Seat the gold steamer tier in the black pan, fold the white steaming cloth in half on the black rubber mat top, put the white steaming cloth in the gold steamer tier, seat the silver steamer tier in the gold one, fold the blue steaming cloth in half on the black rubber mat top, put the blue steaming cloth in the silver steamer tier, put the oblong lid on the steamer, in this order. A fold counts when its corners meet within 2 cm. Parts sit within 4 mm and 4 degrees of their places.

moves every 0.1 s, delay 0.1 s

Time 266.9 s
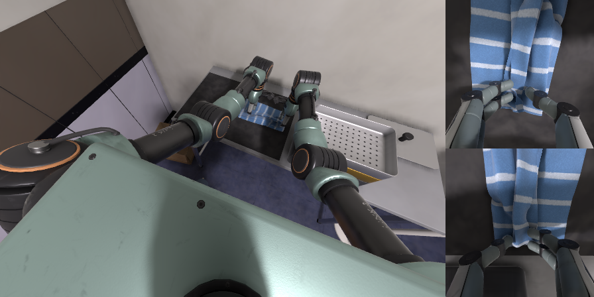C563 R574649363501600502536498593027t500478646i512521646m488521647e560589283 L536650382501600502463502407023t500520645i512480646m488480646e490585315

hold
hold
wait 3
R499500498
L499499499
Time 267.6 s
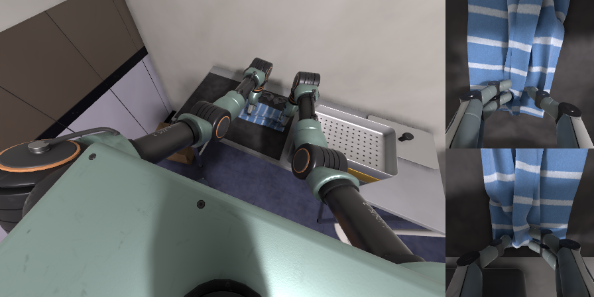C563 R574650363501600502536498593028t500476645i512522646m488522647e560590283 L536650382501600502463502407026t500522645i512479646m488479646e490585314

Ri500501501 L499500499
hold
R500500498
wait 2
R499500499m500501499
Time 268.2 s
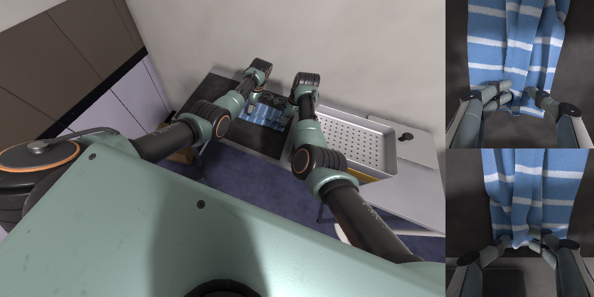C563 R574650363501600502536498593029t500477645i512523647m488522647e560590283 L536651382501600502463502407026t500522645i512479646m488479646e490585315

Rt500497500i500504500m500504499 Lt500505500i500496500m500496500
R500500499t500488500i500514499m500514499 L499500499t500515500i500487500m500486500
R500500500t500477500i500525499m500525500 Lt500526500i500478500m500474500
Rt500474500i500533498m500533499 L500500499t500532498i500472499m500467498
R500500500t500476499i500527498m500524499 Lt500529498i500482500m500481500
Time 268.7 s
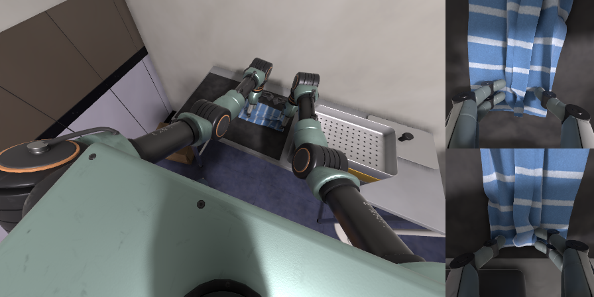C563 R574650364501600502536498593067t500459646i512543647m488543646e561589284 L536651382501600502463502407066t500542645i512461647m488458647e490584315

R500500500t500482499i500508500m500507500 L499501498t500521497i500492500m500495500
R500500499t500487498i500496501m500497501 L499500499i500500501m500504501
R500500499500500501500m500494501 Lt500495501i500503500m500504500
R500500499t500496499 L499499499t500482502i500506500m500506500
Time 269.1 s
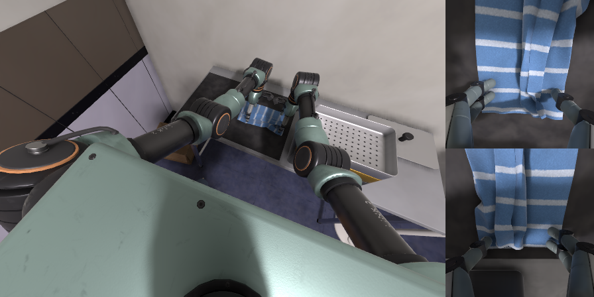C563 R574651364500600501536498593090t500443644i512550646m488550646e561587285 L536651382501600502463502407090t500560643i512453647m488452647e490583316

R501500500t500500501i500499500m500499500 L499500499500500501500t500476502i500510499m500509500
Rt500512501i500495500m500494500 Lt500477500i500511499m500510500
R500501500t500521501i500489500m500489500 L500501500t500484500m500507500
R500501501t500526500i500485500m500485500 L500501501t500492500i500503500m500503500
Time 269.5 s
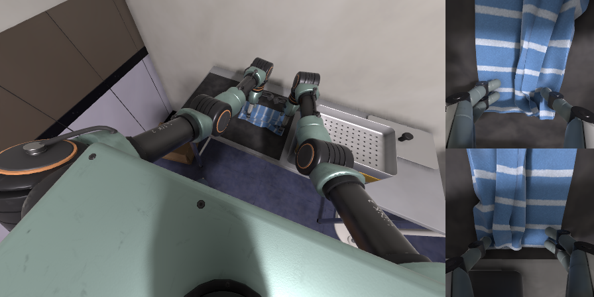C563 R575651365500600501536499593080t500450645i512546647m488546646e562586286 L536651383500600501463501407060t500539645i512464646m488461646e491581317

R501501501 L500500501t500493500i500505500m500504500
Rt500510500i500494500m500493500 L500500501t500495500i500503500
R501501500t500508499i500493499m500491499 L500500501
R500501500t500505499 L500501501
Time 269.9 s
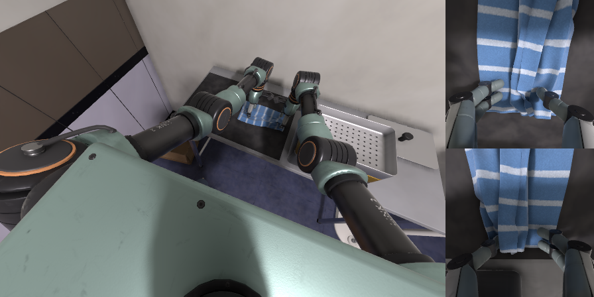C563 R575651366500600501536499593055t500465645i512535646m488537646e563584287 L536651383500600501463501407053t500536645i512467646m488465646e491579318

R500501500t500504500i500496500m500494500
R500500500m500496500 L500500500i500500501
R500500500 L500500500500500499500t500498501
Rt500502500
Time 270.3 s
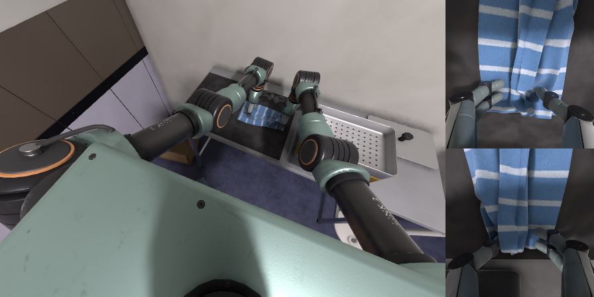C563 R575651366500600501536499593049t500466645i512532646m488533646e563583287 L536651383500600501463501407053t500536645i512467646m488465646e491577319

R500501499500500500500t500502500
Rt500501500m500499500 L499500499501500500500t500498500
hold
Ri500501500 L500501499
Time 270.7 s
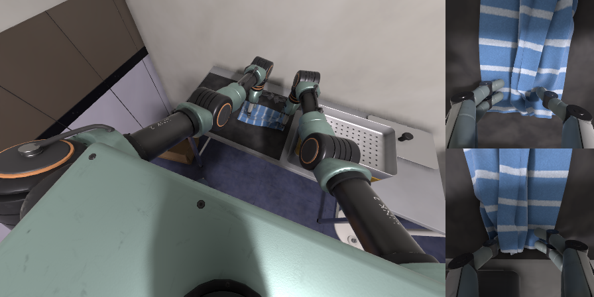C563 R575651366500600501536499593049t500466645i512531646m488532646e563582287 L536651384500600501464501407053t500536646i512467647m488465646e491578319

hold
R500501499
hold
Rt500501500
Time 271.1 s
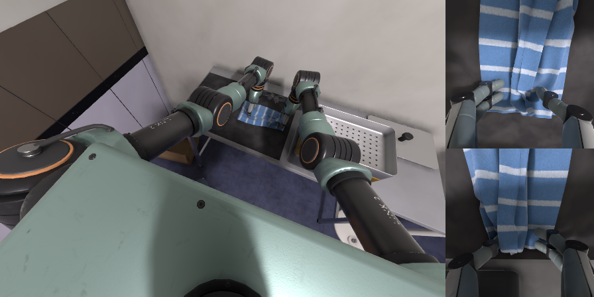C563 R575651367500600501536499593049t500466645i512531646m488532646e564582288 L537651384500600501463501407053t500536646i512467647m488465646e491577319

R500500499 L499500499
R500497499 L499497499
R499493498 L500493499
R499486497 L499486498
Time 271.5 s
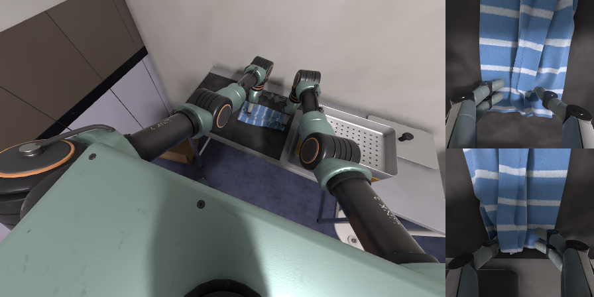C563 R575650366500600501536499593049t500466645i512532646m488532646e563583286 L536650383500600501464501407052t500535646i512467647m488465646e491579318

R499479496t500493500i500508500m500508500 L498479496t500507500i500492500m500494500
R499476496501501499500t500485500i500516500m500516500 L496476494502500499500t500512500i500487500m500489500
R500475497 L494475494504500498500
R501479497501500499500i500510500m500510500 L493480495504500498500t500507500m500493500
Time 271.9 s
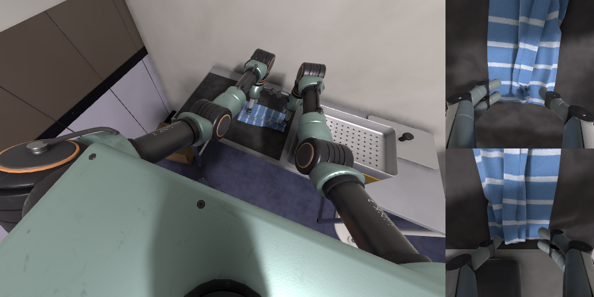C563 R575640366501600502537498593072t500455646i512544647m488544646e561586285 L535640382502600504464505407070t500544646i512457647m488457647e490587313

R501486497 L495486497503500499500
R500493498 L497492498
L499497498
hold
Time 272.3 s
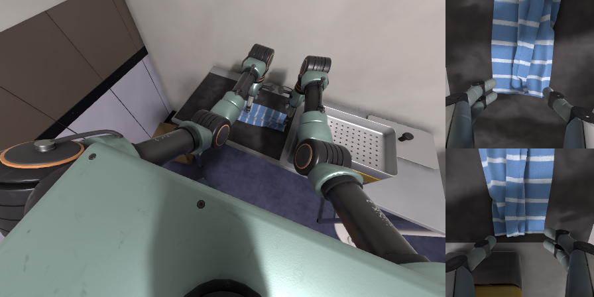C563 R575637365501600503537497593079t500452645i512547646m488547646e561586285 L534637382503600507464508407075t500547646i512454647m488454647e490590311

hold
R500499499501500500500t500504500i500496500m500496500 L501499496499500498500t500497500i500503500m500503500
R500500500t500513500i500488500m500488500 L503499493498500496500t500488500i500512500m500512500
R501501501502500499500i500488500m500487500 L505500490497500493500
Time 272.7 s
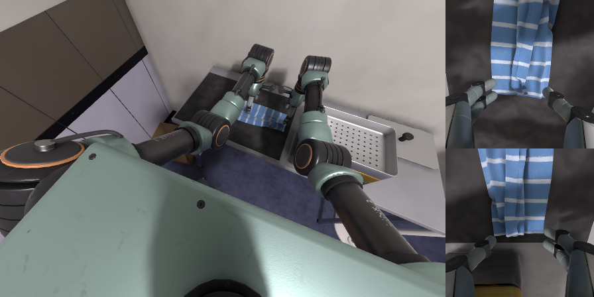C563 R575637366501600503537496593071t500455645i512544646m488544646e561586285 L535637380506600505464507407069t500544646i512457647m488457647e490591310

R502502503t500512500i500488500m500488500 L507501488495500490500t500489500i500512500m500512500
R501502503502500499500t500511500i500488500m500488500 L508502486494501489500t500488500i500512500m500512500
R502501503502500499500t500511500i500488500m500488500 L509501485494501489500t500488500i500512500m500512500
R501502503502500499500t500501500i500499500m500499500 L509502485494500489500t500487500i500512500m500512500
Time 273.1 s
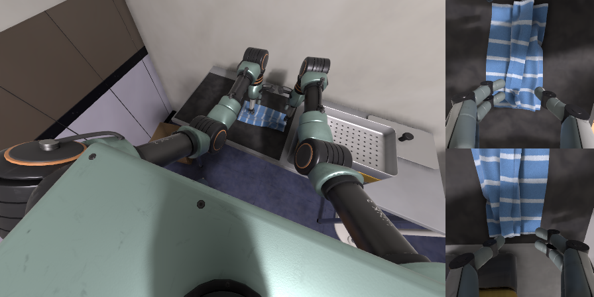C563 R576638368503600506537493593042t500470646i512529647m488529646e561586285 L539638375521598497464505407040t500529646i512472647m488472647e487596308

R502502503503500499500t500508498i500494499m500494499 L509501485494500489500t500487500i500513500m500512500
R502502503t500504500i500497500m500497500 L509502484494501489500t500494500i500505500m500505500
R502503502502500500500t500508498i500494499m500494499 L509502485494501489500t500492497i500507498m500506498
R502502503502500499500t500516495i500487497m500487497 L509502485494501488500t500496500i500504500m500503500
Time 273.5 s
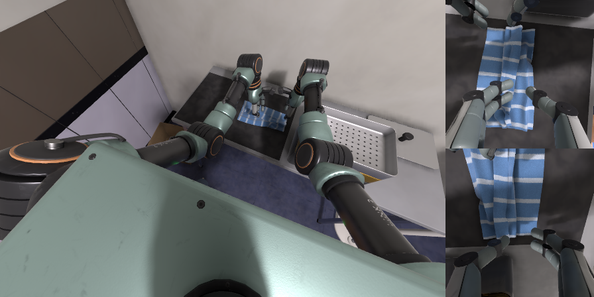C563 R577640370504599509537490592031t500476645i512525646m488524646e562586285 L544639368537592488464503407019t500518645i512482647m488482646e485600306

R502502503502500499500t500502500i500498500m500499500 L509502485494500488500t500494498i500505499m500504499
R501502503503500499500t500508498i500493499m500493499 L509502485494500489500t500487495i500510497m500510497
R501503502t500492503i500504502m500504502 L509502486494501490500t500499500i500501500m500501500
R501504501 L506505490496501492500t500494498i500506498m500505498
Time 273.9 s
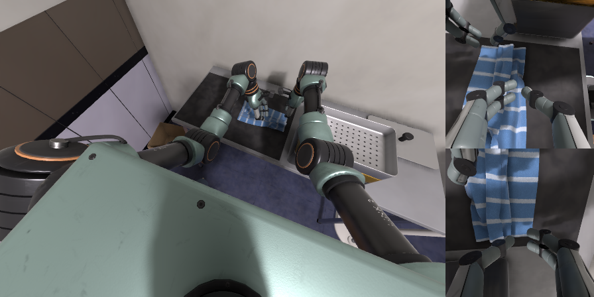C563 R578641372505599512537487592018t500484643i512518645m488518645e562586285 L548640362552583480464500407001t500507642i512490645m488489644e482604304

R501506500501500500500 L504508493497500495500t500507503i500497502m500498502
R500508498 L502511496
R499509497 L500511498500500499500
R499510497m500501500 L499511499
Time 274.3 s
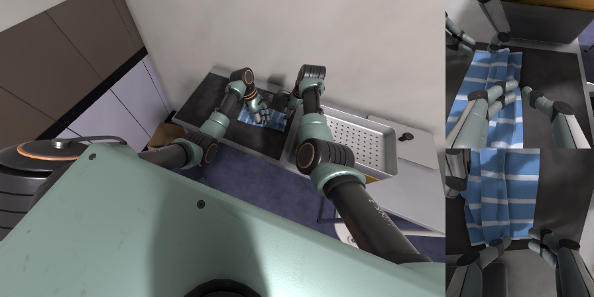C563 R578645372505599513537486592028t500477645i512522647m488522646e562586285 L550644360556580478463500407009t500513645i512488646m488487646e480605303

R499510497 L499511499t500501501
R499507497 L499508499
R499504497 L500505499
hold
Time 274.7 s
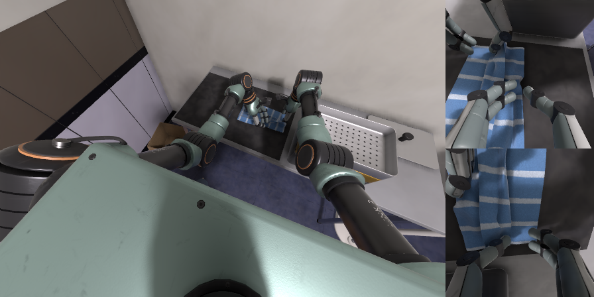C563 R578649371505599513537486592028t500477645i512522647m488522646e562587285 L549649360556580478463500407010t500514646i512487647m488487646e480606302

L500500499
Rt500499501
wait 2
Rt500498501
R500500499 L499500499
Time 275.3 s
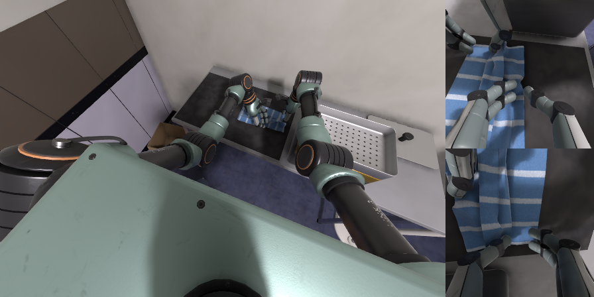C563 R578649371505599513537486592028t500477645i512522647m488522646e562587285 L550649360556580478463500407010t500514646i512487647m488487646e480606303

L499501499
R500500498
Rt500498500 L500501499
R500501498501500499500
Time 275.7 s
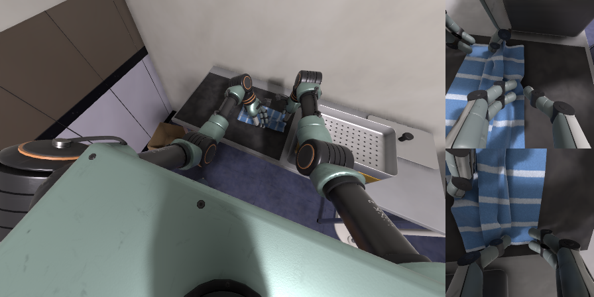C563 R578649371505599513537486592028t500477646i512522647m488522646e562587285 L550649361556580478463500407010t500514646i512487647m488487646e480606303

R501501502503500499500
R502499506504499498500
R504499508505499498500
R504500510506500498500 L500501499m500500501
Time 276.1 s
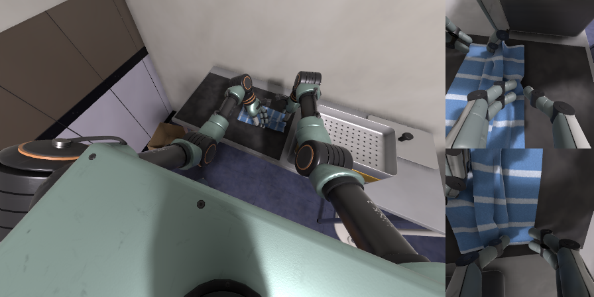C563 R579649374507598518535481592031t500475646i512522647m488522646e562587285 L550649361556580478463500407010t500514646i512487647m488487646e480606303

R505500510506500497500
R505500509506500497500
R505500509506500498500t500501500
R505500509506500498500t500502500
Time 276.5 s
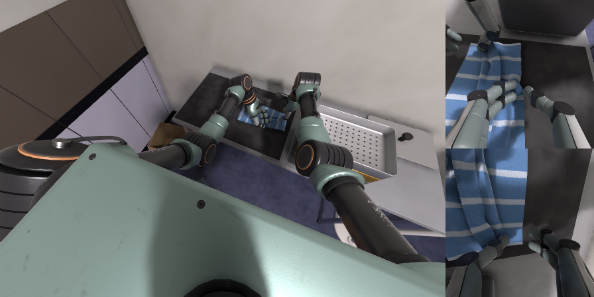C563 R581649379510596526535472590031t500474646i512522647m488522646e562587285 L550649361556580478463501407010t500514646i512487647m488487647e480606303

R505500509507500497500
R504500508506500498500t500502500
R502500505504500499500t500502500 Lm500499501
hold
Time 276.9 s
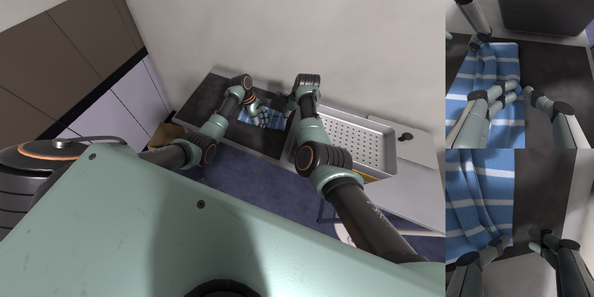C563 R583649382513594532534465587029t500476646i512522647m488522646e562588285 L550649361556580478463501407010t500514646i512487647m488488647e480606303

R500499500
Lm500498501
Lm500497501
R500498498
R500493498t500499500 Lm500497500
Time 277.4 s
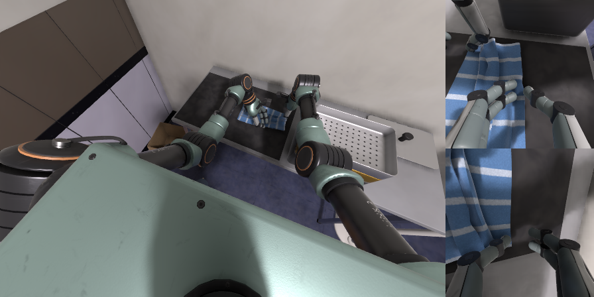C563 R583649382513594533534465587028t500477645i512522647m488522646e562588284 L550649361556580478463500407010t500514646i512487647m488488647e480606303

R499488499
R494485497499500503500
R489485495497500506500 Lm500497501
R481490492496499510500
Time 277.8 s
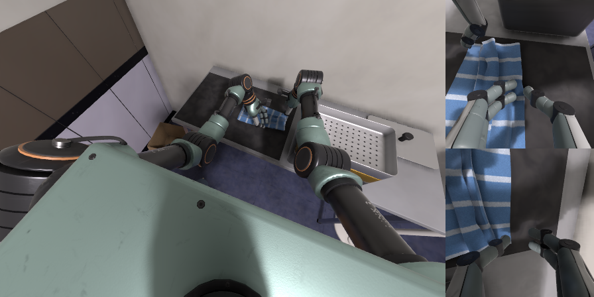C563 R580643381509595531536468588029t500476646i512522647m488522646e562588284 L550650361556580478463500407010t500514646i512487647m488487646e480606303

R476496490495499512500
R481503491496499510500 Lm500497502
R489507494497500507500
R496510496
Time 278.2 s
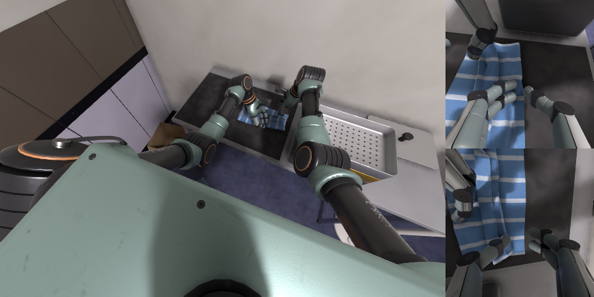C563 R572644378495597525539479590029t500476646i512522647m488522646e562588285 L550649361556580478463500407010t500514646i512487647m488487646e480606303

R499511498
R500510499
R500506499
hold
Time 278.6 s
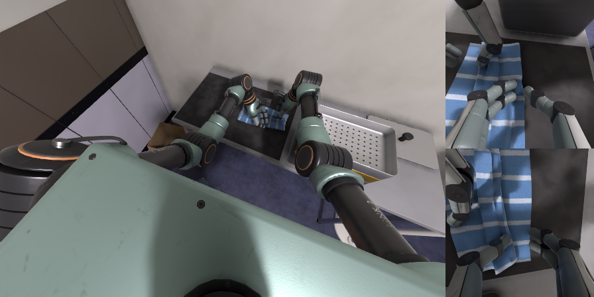C563 R572649378494597525539479590029t500476646i512522647m488522646e562587285 L550649361556580478463500407010t500514646i512487647m488487646e480606303

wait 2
Lm500497502
R500500499
R500501499
R500502499
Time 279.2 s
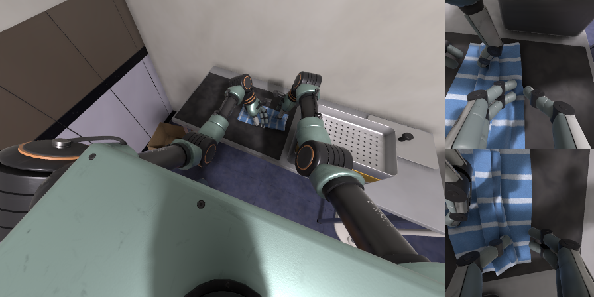C563 R572649378494597525539479590029t500476646i512522647m488522646e562587285 L550649361556580478463500407010t500514646i512487647m488487647e480606303

R500502498
R500502498
hold
R500502499
hold
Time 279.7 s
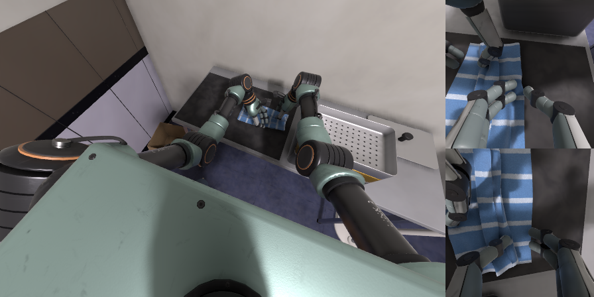C563 R572649378494597525539479590029t500476645i512522647m488522646e563587285 L550649361556580478463500407010t500514646i512487647m488487647e480606303

R500503499
Rt500500501
Lm500497501
hold
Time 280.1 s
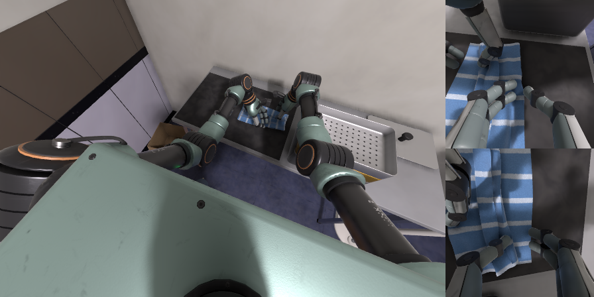C563 R572649378494597525539479590029t500477646i512522647m488522646e563587285 L550649361556580478463500407010t500514646i512487647m488487647e480606303

hold
R501502500501500500500
R502502502503500499500 Lm500497500
R502502504504500499500
R502503504504500499500
R503503504503501498500 Lm500497501
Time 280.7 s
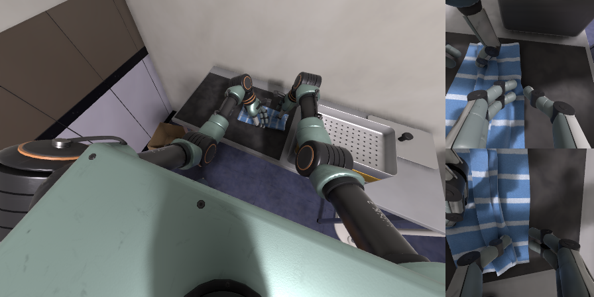C563 R572649380494596528539476589029t500476646i512522647m488522646e563588285 L550650361556580478463500407011t500514646i512487647m488486646e480606303

R503502504503501498500
R503502504504500498500t500501500
R503502503504500498500
R502503502503501499500 Lm500498502
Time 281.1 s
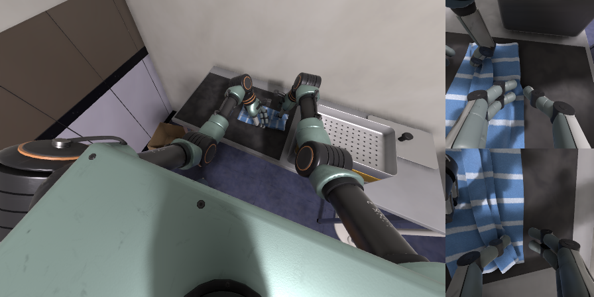C563 R574649382497595533539471588030t500476646i512522647m488522646e562589284 L550650361556580478463500407011t500514646i512487647m488486646e480606303

hold
hold
hold
R501498499t500502500i500499500 L500497499t500506500i500494500m500492501
R501493499t500506498i500496499m500496499 L499491499m500491501
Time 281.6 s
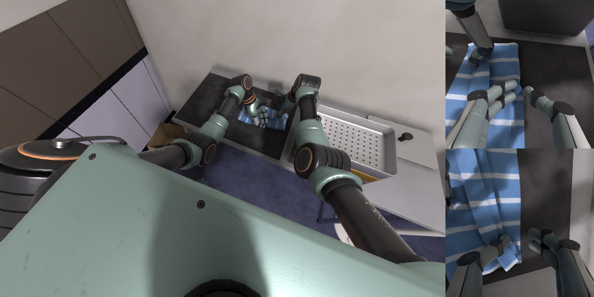C563 R574649382497594534539470587029t500476646i512522647m488522646e562589284 L550649361556580478463500407011t500515646i512487647m488486647e480606303

R500486498499500500500t500503500i500497500m500497500 L498484502501500502500m500492500
R499481494498499499500t500505498i500496499m500496499 L495480505503500504500i500497500m500499499
R500482489496499499500t500500501i500499501m500499501 L490482510505500509500m500502499
R501489485493500499500 L485488516506499513500
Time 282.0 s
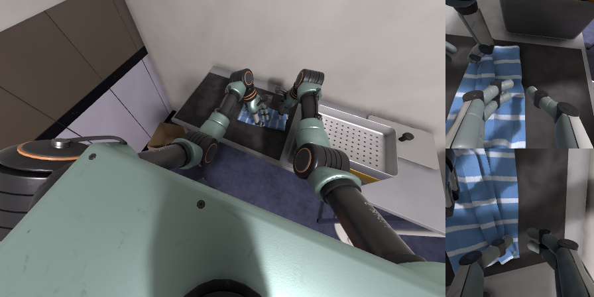C563 R574643381498595532539471588021t500481645i512519646m488519646e561590283 L548643362552583480463501407023t500520646i512481647m488479647e481604304

R501492484491500499500 L483491520508499516500
R501494484491499499500t500499500 L482493521509499517500
R502494484491499499500 L482492520508500516500
R502493483491499499500 L481492521508500516500
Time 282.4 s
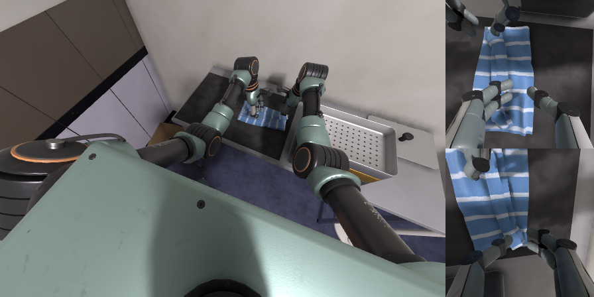C563 R575640374499598519538482591022t500480646i512519647m488519647e561588284 L540640372531595491464503407023t500520646i512481647m488480647e484598308

R501494483491499498500i500500499 L482493520509499516500
R501494484492500498500 L484493518509499516500
R500495487493500499500 L487494514507500512500
R500497491495500500500 L491496509504500508500
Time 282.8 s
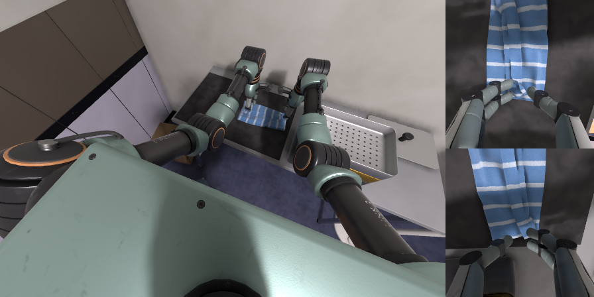C563 R576638367501600507537493593023t500480645i512519646m488519647e561587285 L532637381508600503464506407023t500520646i512481647m488480647e488592311

R500498495 L495498504
L498498501501500501500
hold
L500499498
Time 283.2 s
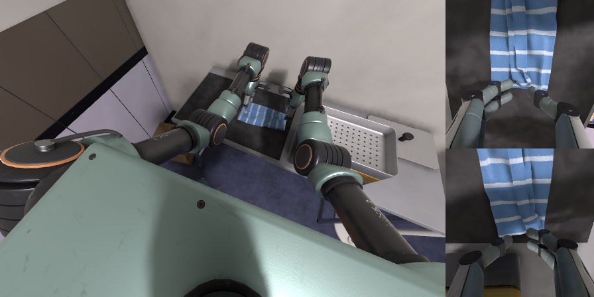C563 R576637365501600504537496593023t500480645i512519646m488519647e561587285 L530637383503600506463507407023t500520646i512481647m488480647e488591312

hold
hold
B496501500
B486504500
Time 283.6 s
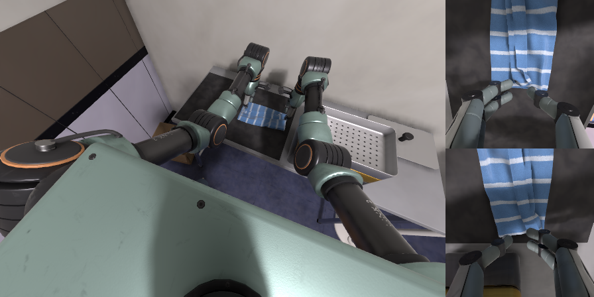C563 R576637365501600504537496593023t500480645i512519646m488519647e560587284 L530637383503600506463507407023t500520646i512481647m488480647e488591311

B475507500
B473508500
B482506500
hold
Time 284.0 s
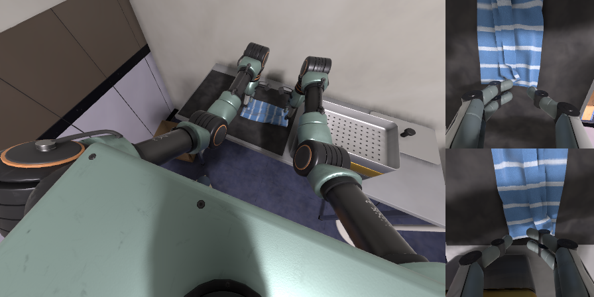C563 R576637366501600504537496593023t500480645i512519646m488519647e561587285 L530636383503600507463507407023t500520646i512481647m488480647e488592312

hold
hold
hold
hold
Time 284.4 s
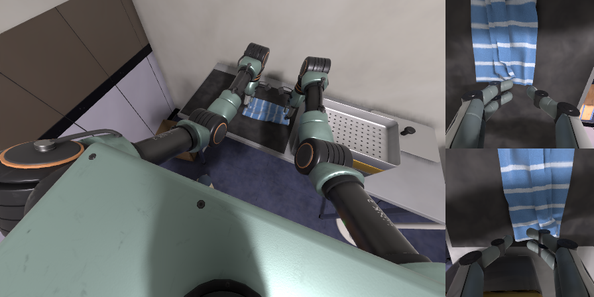C564 R576638365501600503537497593023t500480645i512519646m488519647e560586284 L529638383502600506463506407023t500520646i512481647m488480647e487591311

hold
hold
hold
hold
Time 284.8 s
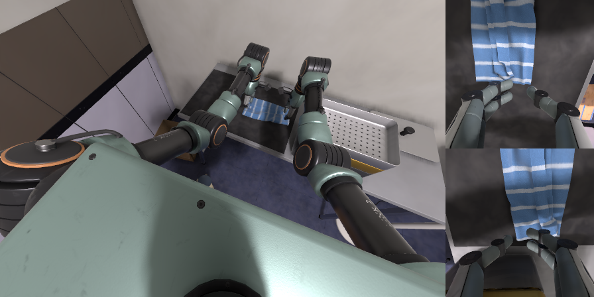C563 R576637366501600504537496593023t500480645i512519646m488519647e561587285 L530637383503600506463507407023t500520646i512481647m488480647e488591312

R500500499 L500500499
R500503497500499500500 L500504496500499500500
R501509496500498500500 L500510493499498500500
R504517496499497500500 L502518491498497501500
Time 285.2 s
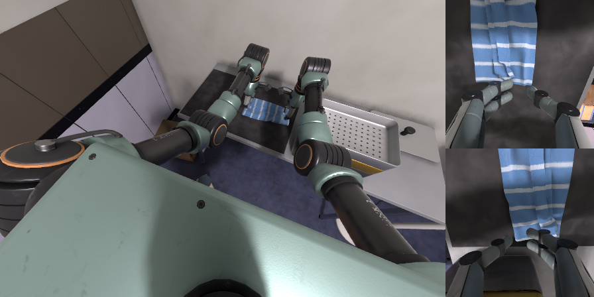C563 R576639365501600504536496593023t500480645i512519646m488519647e561587285 L530639382502600506464506407023t500520646i512481647m488480647e488592311

R505522497499496500500 L503523490497496501500
R504521497499496500500 L502524491498496501500
R502519497 L501520493499497501500
R501512498500499500500 L500513496
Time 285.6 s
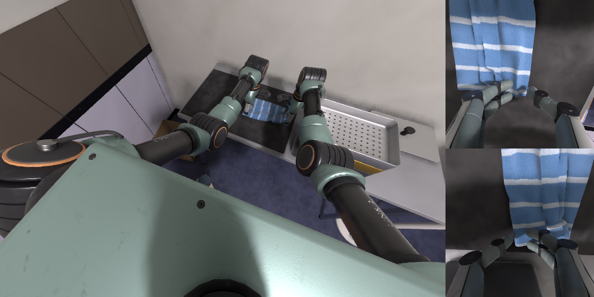C563 R578648364501600502531498595023t500480645i512519646m488519647e563587285 L531649379500600502469502405023t500520646i512481647m488480647e488593310

R500508498 L499507498
L499504498
hold
R499503498500500501500 L499504499499500500500
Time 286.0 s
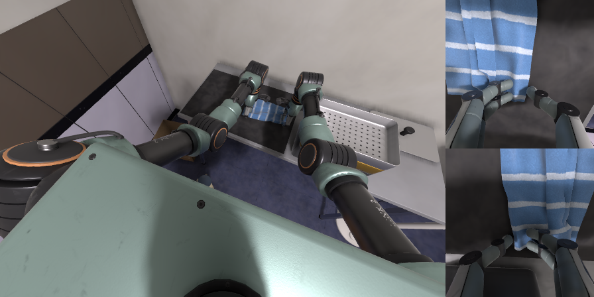C563 R578651365501600502530497595022t500480645i512519646m488519646e564586286 L532651379500600503470503405022t500520645i512481646m488480646e489593310

hold
hold
R500503498t500504500i500497500m500497500 Lt500496500i500504500m500504500
R500503499i500496500m500496500 L499503500t500495500
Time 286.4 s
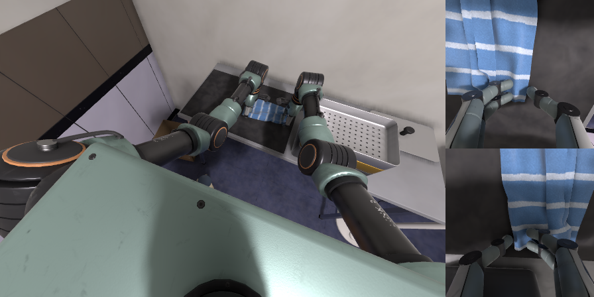C563 R578651366501600503530497595022t500480645i512518646m488518646e564586286 L531651380501600503470503405022t500520646i512481646m488481646e488593311

R500503500t500505500m500496500 Li500505500m500504500
Rt500505500i500496500m500496500 L500503501t500494500i500505500m500505500
R500503500t500505500i500496501m500496501 Lt500494500i500505500
Rt500506500i500496501m500496501 L499503501i500505500m500505500
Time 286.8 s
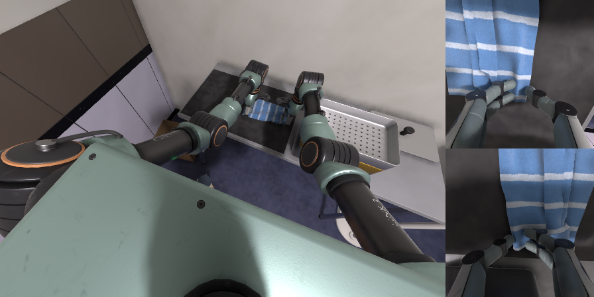C563 R579651366501600503530497595014t500484646i512514646m488515646e565584287 L532651380501600502470502405014t500517646i512487647m488485647e489592312

R500504499t500506499i500496500m500496500 Lt500493499i500505500m500505500
Rt500506500i500494500m500495500 Lt500493499i500505500m500505500
Rt500506500m500495500 Lt500492499i500505500m500505500
Rt500506500i500495500m500495500 L499504499t500493499i500506500m500505500
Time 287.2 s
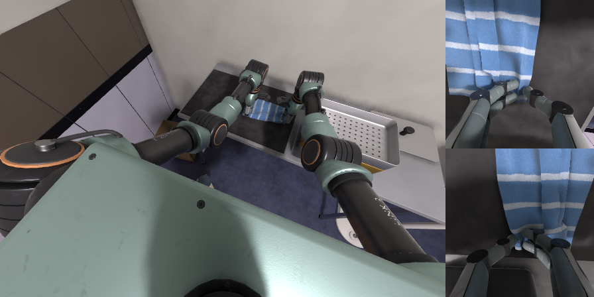C563 R579650367501600503530497595006t500488646i512510647m488511647e565583287 L532651380501600502470502405006t500513647i512491647m488489647e488591312

Rt500507499i500494499m500495500 Lt500492499i500506500m500505500
R499506497t500503499i500496499m500494500 Lt500492499i500505500m500505500
Ri500497499m500494500 L500505501t500492499i500505500m500505500
Rt500504498m500498499 Lt500491498m500505500
